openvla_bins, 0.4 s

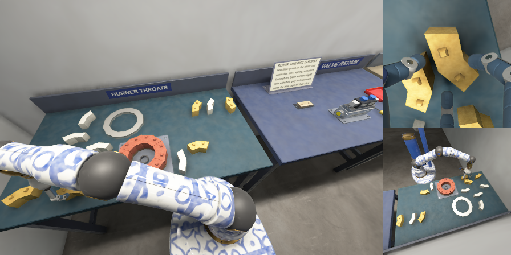R -490 227 569, -1 62 78, -69 57 -46, 60, tips 0 -38 146, 33 19 147, -33 19 146. Base. Camera 653, 0 -62 -78

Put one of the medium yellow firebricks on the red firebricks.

128 141 145 128 128 128 89 128 130 129 126 127 129 130 127 129 128 128 128
